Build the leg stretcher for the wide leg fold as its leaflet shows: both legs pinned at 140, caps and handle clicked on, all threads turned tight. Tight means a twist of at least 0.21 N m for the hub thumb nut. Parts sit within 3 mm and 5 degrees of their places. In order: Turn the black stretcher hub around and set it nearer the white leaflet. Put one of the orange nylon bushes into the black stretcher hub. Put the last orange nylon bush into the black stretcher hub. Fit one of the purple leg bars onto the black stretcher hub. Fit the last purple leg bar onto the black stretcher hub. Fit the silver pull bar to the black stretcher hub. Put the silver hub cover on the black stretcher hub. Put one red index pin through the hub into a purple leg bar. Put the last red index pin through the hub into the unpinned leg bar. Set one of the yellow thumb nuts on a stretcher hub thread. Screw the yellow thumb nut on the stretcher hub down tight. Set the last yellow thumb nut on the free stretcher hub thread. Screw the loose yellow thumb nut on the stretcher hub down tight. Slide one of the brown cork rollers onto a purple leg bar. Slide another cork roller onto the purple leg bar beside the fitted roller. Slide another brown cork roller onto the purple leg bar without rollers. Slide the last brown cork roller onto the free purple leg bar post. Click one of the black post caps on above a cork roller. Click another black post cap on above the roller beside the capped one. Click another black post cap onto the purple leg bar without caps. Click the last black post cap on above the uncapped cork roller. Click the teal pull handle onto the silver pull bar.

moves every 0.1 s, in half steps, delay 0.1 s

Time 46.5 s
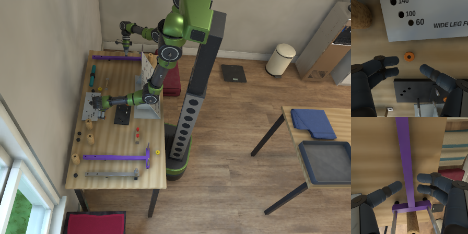C555 R462895671499600508490492599026t500478630i512521631m488521631e525807634 L437904523500600500511500599036t500527629i512474631m488474630e515813504

L501542498
L501542498
L502534499
L502524499
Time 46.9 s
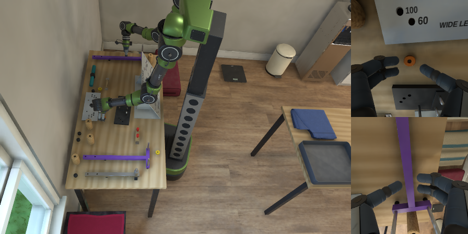C555 R462895671499600508490492599026t500478630i512521631m488521631e525807634 L437910522500600500511500599036t500527629i512474631m488474630e511812504

L502516499
L504512499
L502508499
hold
